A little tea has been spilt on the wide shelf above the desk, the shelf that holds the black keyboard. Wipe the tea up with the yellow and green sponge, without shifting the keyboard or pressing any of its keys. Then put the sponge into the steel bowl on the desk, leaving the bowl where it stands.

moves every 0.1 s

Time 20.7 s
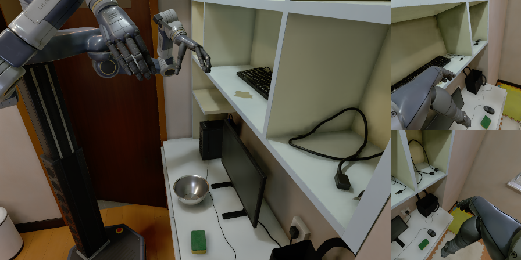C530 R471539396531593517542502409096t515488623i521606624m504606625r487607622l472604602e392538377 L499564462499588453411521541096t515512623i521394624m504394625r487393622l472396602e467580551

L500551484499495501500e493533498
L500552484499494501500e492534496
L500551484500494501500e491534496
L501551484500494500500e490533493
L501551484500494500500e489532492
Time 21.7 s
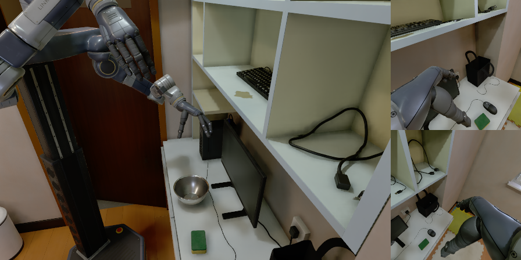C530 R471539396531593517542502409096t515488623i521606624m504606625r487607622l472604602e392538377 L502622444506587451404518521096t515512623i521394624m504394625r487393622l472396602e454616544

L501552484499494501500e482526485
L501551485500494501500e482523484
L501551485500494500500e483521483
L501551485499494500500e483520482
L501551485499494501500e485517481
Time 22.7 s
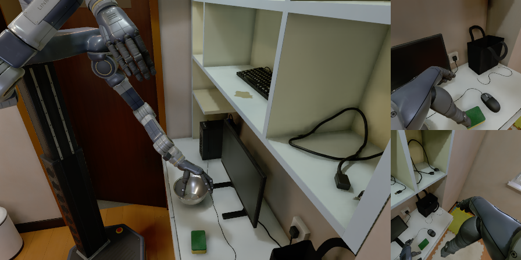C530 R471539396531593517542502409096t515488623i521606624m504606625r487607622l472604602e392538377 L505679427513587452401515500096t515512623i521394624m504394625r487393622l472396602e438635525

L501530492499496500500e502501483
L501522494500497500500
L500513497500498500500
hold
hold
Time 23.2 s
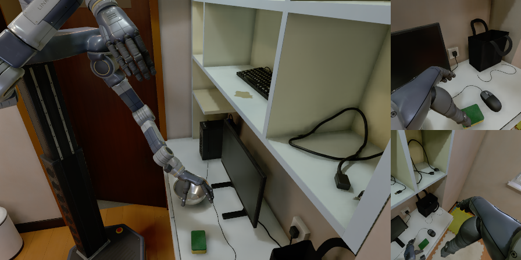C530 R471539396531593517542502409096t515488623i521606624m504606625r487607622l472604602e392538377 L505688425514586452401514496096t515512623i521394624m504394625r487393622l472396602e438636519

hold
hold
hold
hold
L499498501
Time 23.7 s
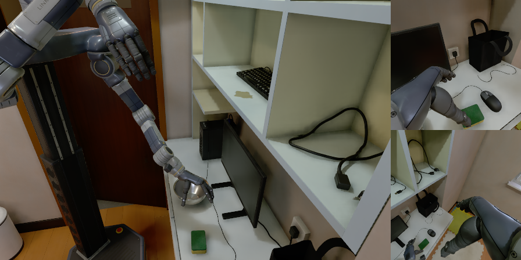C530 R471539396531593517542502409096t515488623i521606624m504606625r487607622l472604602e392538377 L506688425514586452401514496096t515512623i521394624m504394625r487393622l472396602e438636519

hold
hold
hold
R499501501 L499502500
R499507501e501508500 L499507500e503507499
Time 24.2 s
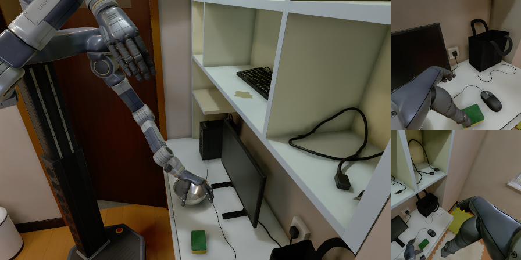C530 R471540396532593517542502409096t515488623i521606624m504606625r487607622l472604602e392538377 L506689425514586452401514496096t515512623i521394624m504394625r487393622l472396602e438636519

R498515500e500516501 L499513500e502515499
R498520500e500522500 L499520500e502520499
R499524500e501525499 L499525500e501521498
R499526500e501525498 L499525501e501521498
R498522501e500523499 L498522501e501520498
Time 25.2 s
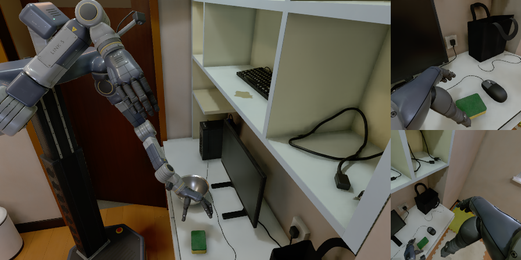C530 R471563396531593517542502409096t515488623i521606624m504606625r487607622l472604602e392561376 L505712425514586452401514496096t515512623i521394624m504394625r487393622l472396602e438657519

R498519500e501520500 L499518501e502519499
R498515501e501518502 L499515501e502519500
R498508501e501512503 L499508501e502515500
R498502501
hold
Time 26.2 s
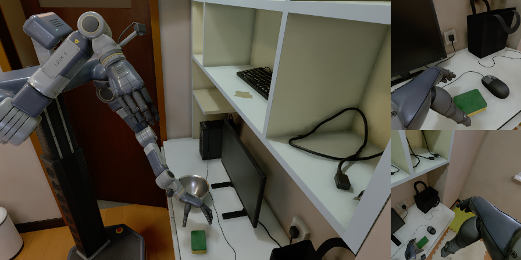C530 R471569396531593517542502409096t515488623i521606624m504606625r487607622l472604602e392568377 L506721423514586452401514496096t515510624i521398625m504397625r488396622l472397603e438665518

L500527483500499500500t500496501i500506501m500505500r500505500l500503502
L501528483t500496501i500502500m500501500r500504500l500503502
L501526484t500487502i500506501m500502500
L501522487t500495501i500501500
L500516491t500490501i500505501m500504500
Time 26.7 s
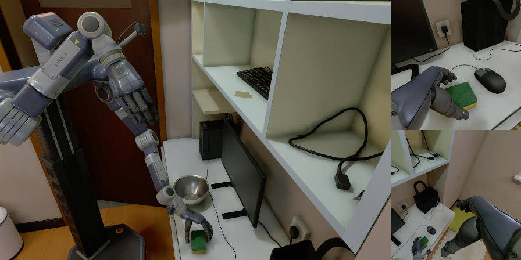C530 R471569396531593517542502409096t515488623i521606624m504606625r487607622l472604602e392568377 L507735414515586452401514495083t515500626i521404626m504401625r488401622l472402606e442662503

L500510494500499500500t500505498i500498499m500501500
L499505497
Lt500507499
hold
hold
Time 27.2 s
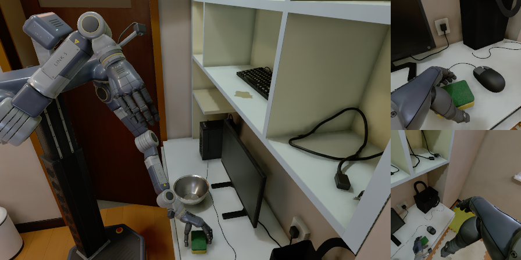C530 R471569396532593517542502409096t515488623i521606624m504606625r487607622l472604602e392568377 L507738413515586452401514494088t515505624i521402625m504401625r488401622l472402606e443661499

Lt500495500i500506500m500504500r500504500l500504502
Lt500488500i500513500m500512500r500512500l500511503
Li500513500m500512500r500512500l500511503
Lt500490500i500513500m500512500r500512500l500511501
Lt500489500i500507500m500512500r500512500l500506500
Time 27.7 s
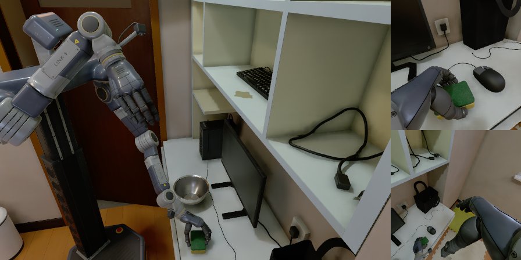C530 R471569396531593517542502409096t515488623i521606624m504606625r487607622l472604602e392568377 L507738413515586452401514494060t515492625i521418625m504417625r488417622l472417609e443661499

Lt500490500i500505500m500506500r500505500l500505500
Lt499490500i500505500m500505500r500505500l500504500
L499499501t500494499r500506500l500505500
Lt501475495i500514498m500509498r500507500l500505500
Lt503458488i499523495m500514497r500507500l501505500
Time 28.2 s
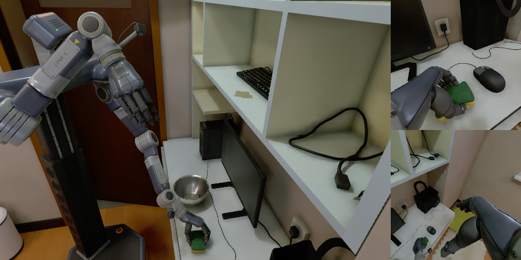C530 R471569396531593517542502409096t515488623i521606624m504606625r487607622l472604602e392568377 L507737413515586452401514494038t517480624i521428625m504425625r487424622l472424609e443661499

Lt503458486i499523494m500515497r500507500l501506500
Lt501472490i500517495m500513497r500510500l501508500
Lt499487496i500512498m500510499r500511499l500509500
Lt497497500i500507500m500507500r500510499l500508500
Lt495500501i500504500r501509499l500507500
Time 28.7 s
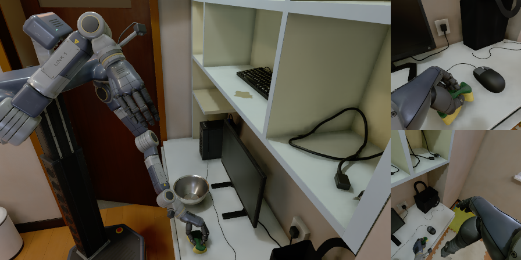C530 R471569396532593517542502409096t515488623i521606624m504606625r487607622l472604602e392568377 L507737413515586452401514494018t521469623i520438625m503433625r487434622l472435609e443661499

Lt495499500m501506499r501508499l501506500
Lt495497500i500503500r501507499
Lt496496499i500502500m500504499r500503499
Lt496496499i500502500
Lm500503500l500502500
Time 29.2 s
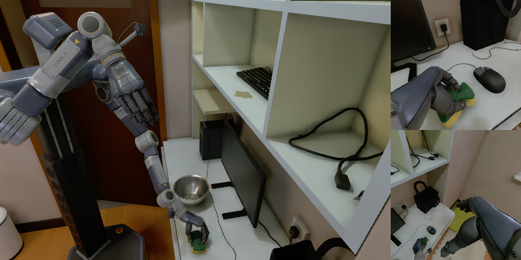C530 R471569396531593517542502409096t515488623i521606624m504606625r487607622l472604602e392568377 L507737413515586452401514494028t519479625i521437625m503435625r487437622l472439610e443661499

Lt496494499i500502500
Lt496494499r501502499
hold
Li500502499r500501500
hold
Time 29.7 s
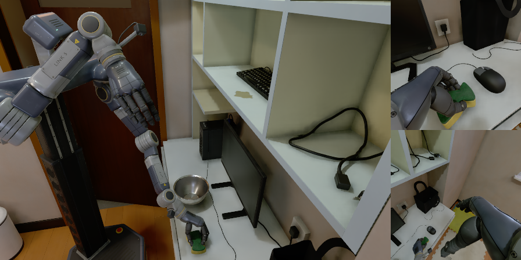C530 R471569396531593517542502409096t515488623i521606624m504606625r487607622l472604602e392568377 L507737413515586452401514494031t519481625i521435626m504434626r487436622l472439610e443661499

Lt496493499
hold
hold
hold
Lt497492499
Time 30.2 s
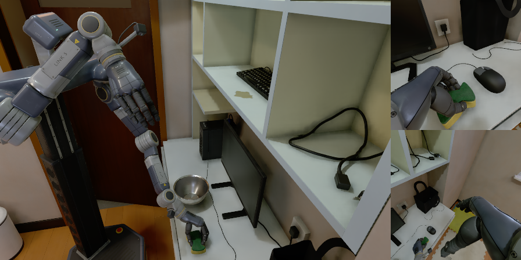C530 R471569396531593517542502409096t515488623i521606624m504606625r487607622l472604602e392568377 L507737413515586452401514494032t518482625i521435626m504434626r487436622l472439610e443661499

hold
hold
hold
hold
hold
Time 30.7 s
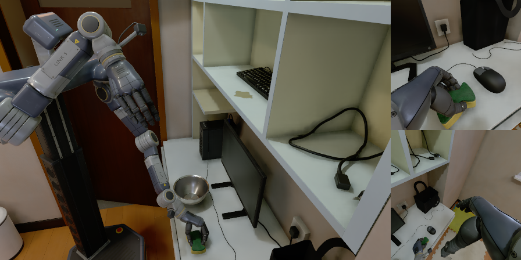C530 R471569396531593517542502409096t515488623i521606624m504606625r487607622l472604602e392568377 L507737413515586452401514494033t518482625i521435626m504434626r487436622l472439610e443661499

hold
hold
hold
hold
hold
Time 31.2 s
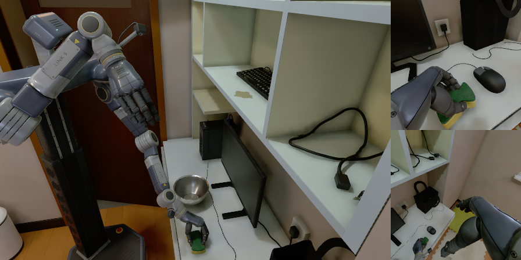C530 R471569396531593517542502409096t515488623i521606624m504606625r487607622l472604602e392568377 L507737413515586452401514494033t518482625i521435626m504434626r487436622l472439610e443661499

hold
hold
hold
hold
hold
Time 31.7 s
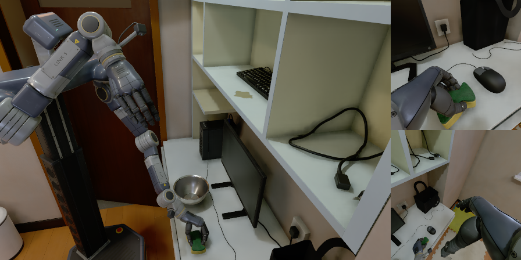C530 R471569396531593517542502409096t515488623i521606624m504606625r487607622l472604602e392568377 L507737413515586452401514494033t518482625i521435626m504434626r487436622l472439610e443661499

hold
hold
hold
hold
hold
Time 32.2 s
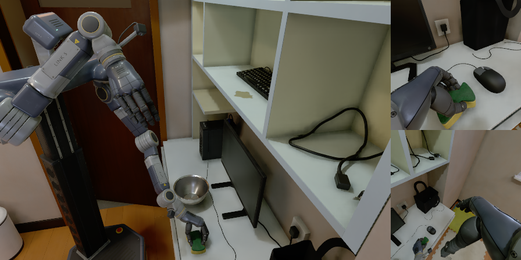C530 R471569396531593517542502409096t515488623i521606624m504606625r487607622l472604602e392568377 L507737413515586452401514494033t518482625i521435626m504434626r487436622l472439610e443661499

hold
hold
hold
hold
hold
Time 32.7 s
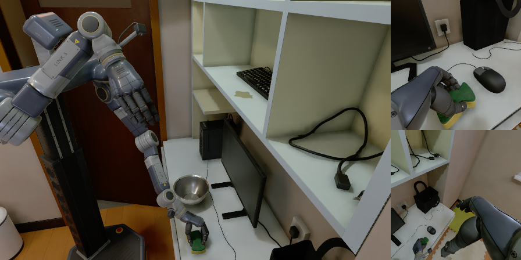C530 R471569396531593517542502409096t515488623i521606624m504606625r487607622l472604602e392568377 L507737413515586452401514494033t518482625i521435626m504434626r487436622l472439610e443661499

hold
hold
hold
hold
hold
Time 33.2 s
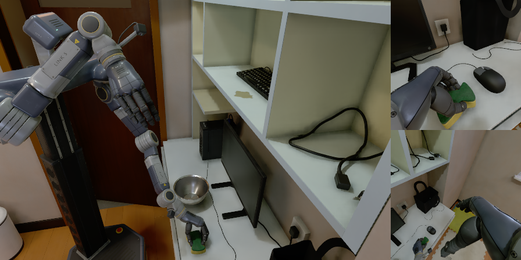C530 R471569396531593517542502409096t515488623i521606624m504606625r487607622l472604602e392568377 L507737413515586452401514494033t518482625i521435626m504434626r487436622l472439610e443661499

hold
hold
hold
hold
hold
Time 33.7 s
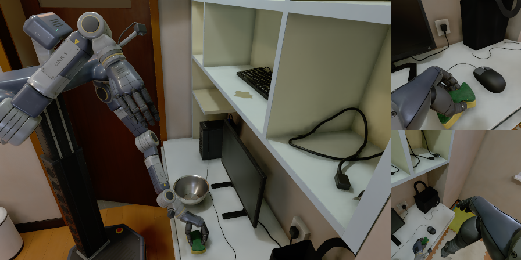C530 R471569396531593517542502409096t515488623i521606624m504606625r487607622l472604602e392568377 L507737413515586452401514494033t518482625i521435626m504434626r487436622l472439610e443661499

hold
hold
hold
hold
hold
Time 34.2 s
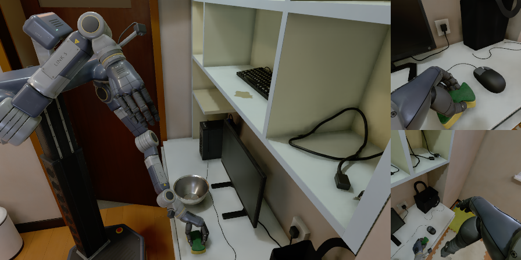C530 R471569396531593517542502409096t515488623i521606624m504606625r487607622l472604602e392568377 L507737413515586452401514494033t518482625i521435626m504434626r487436622l472439610e443661499

hold
hold
hold
hold
hold
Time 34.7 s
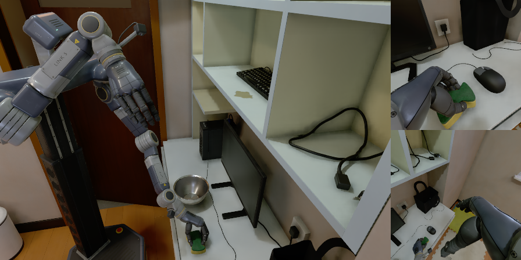C530 R471569396531593517542502409096t515488623i521606624m504606625r487607622l472604602e392568377 L507737413515586452401514494033t518482625i521435626m504434626r487436622l472439610e443661499

hold
hold
hold
hold
hold
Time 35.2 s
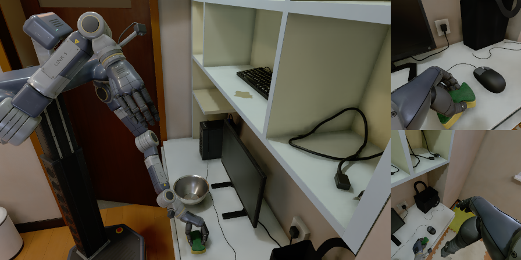C530 R471569396531593517542502409096t515488623i521606624m504606625r487607622l472604602e392568377 L507737413515586452401514494033t518482625i521435626m504434626r487436622l472439610e443661499

hold
hold
hold
hold
hold
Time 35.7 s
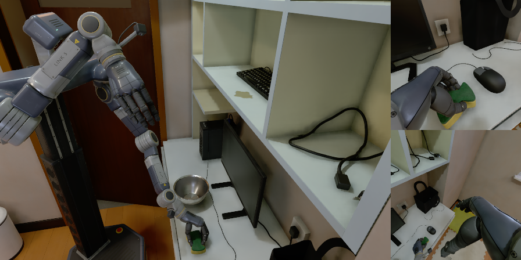C530 R471569396531593517542502409096t515488623i521606624m504606625r487607622l472604602e392568377 L507737413515586452401514494033t518482625i521435626m504434626r487436622l472439610e443661499

hold
hold
hold
hold
hold
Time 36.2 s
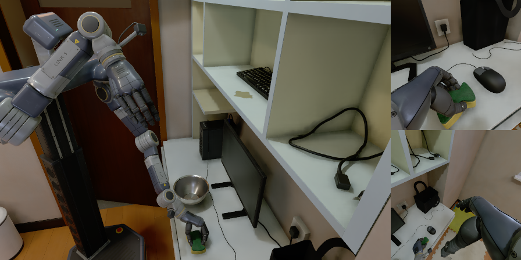C530 R471569396531593517542502409096t515488623i521606624m504606625r487607622l472604602e392568377 L507737413515586452401514494033t518482625i521435626m504434626r487436622l472439610e443661499

hold
hold
hold
hold
hold
